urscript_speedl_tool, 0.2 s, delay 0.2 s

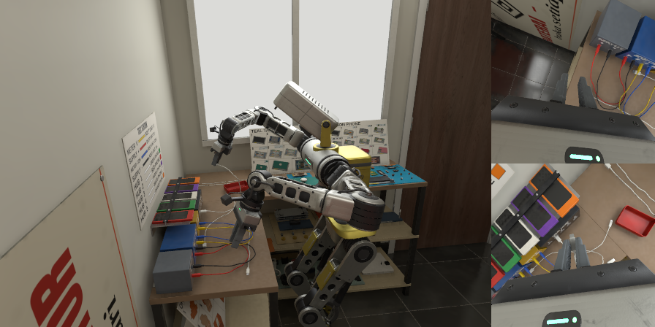R -171 473 1341, -42 88 22, 46 -1 89, 11. L -65 535 779, -42 90 -9, -22 0 97, 21. Base. Camera 740, -2 34 94, 100 6 0

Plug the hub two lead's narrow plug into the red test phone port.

speedl(in_tool([-0.111, -0.204, 0.022, 0.17, 0.00, -0.37]), a=5) # right
rq_move(255) # right
speedl(in_tool([0.000, 0.000, 0.000, 0.00, 0.00, 0.00]), a=5) # left
rq_move(207) # left
set_base([0.000, 0.000, 0.00])
